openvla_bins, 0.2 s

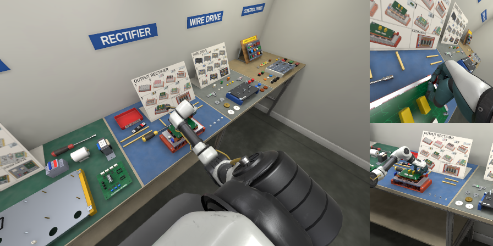R 17 -34 858, 2 60 80, 23 -78 58, 1, tips 18 34 106, 19 57 107, 6 43 72, -10 41 64, -22 39 57. Base. Head -39 48. Camera 698, 0 -67 -75

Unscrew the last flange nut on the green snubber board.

127 127 128 128 106 104 0 128 128 128 128 129 128 128 128 127 128 128 127 128 128 128 128 128 128 128 128
